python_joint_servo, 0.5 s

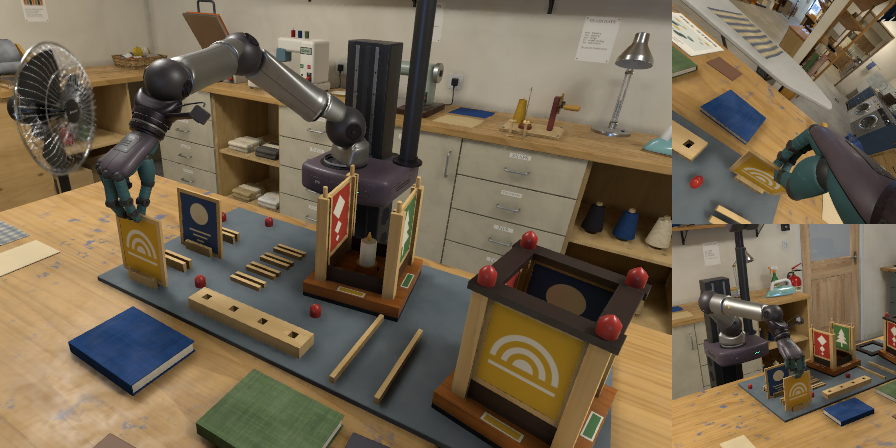R joints 37 56 68 64 -65 53 25, 739 -39 151, 0 0 -100, 100 1 0, 0, tips 15 39 123, 23 52 125, 6 52 125, -9 41 57, -21 40 52. Torso joints 615. Base. Camera 1188 608 493, -79 -44 -44, -50 86 5
arm.servo_j([0.643, 0.984, 1.185, 1.123, -1.137, 0.921, 0.428])
arm.gripper.move(0.000)
arm.move_thumb(0.015, 0.039, 0.123)
arm.move_index(0.023, 0.052, 0.125)
arm.move_middle(0.006, 0.052, 0.125)
arm.move_ring(-0.009, 0.041, 0.057)
arm.move_little(-0.021, 0.040, 0.052)
torso.move(0.615)
base.move(0.000, 0.000, 0.000)

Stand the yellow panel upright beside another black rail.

arm.servo_j([0.655, 0.828, 1.272, 1.222, -1.119, 0.964, 0.531])
arm.move_thumb(0.023, 0.085, 0.092)
arm.move_index(0.017, 0.026, 0.110)
arm.move_middle(0.004, 0.029, 0.109)
arm.move_ring(-0.010, 0.042, 0.056)
arm.move_little(-0.021, 0.041, 0.051)
